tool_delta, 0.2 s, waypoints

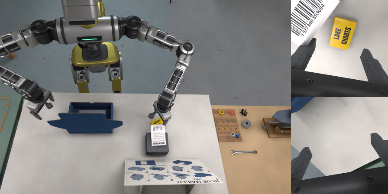R -430 1025 458, 0 100 0, -35 0 -94, 105. L 182 1084 450, 2 100 -7, -46 7 88, 80. Base. Camera 1176, 8 88 47, 100 -9 0

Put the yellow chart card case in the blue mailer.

R500500500 L500500500 B500500500
